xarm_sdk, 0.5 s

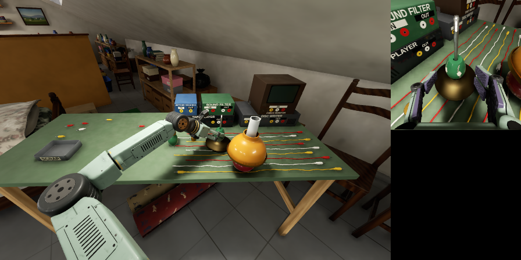R 826 -130 874, 45 -68 -57, -83 -55 0, 80. Base. Camera 244 -5 1309, 81 -5 -58, -6 -100 0
arm.set_servo_cartesian([826.2, -130.5, 874.3, 179.5, -54.9, -56.2])
arm.set_gripper_position(568)
base.move(0.0, 0.0, 0.0)

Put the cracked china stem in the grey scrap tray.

arm.set_servo_cartesian([850.1, -165.5, 845.1, 179.8, -55.1, -56.1])
base.move(-0.1, -0.2, 0.0)
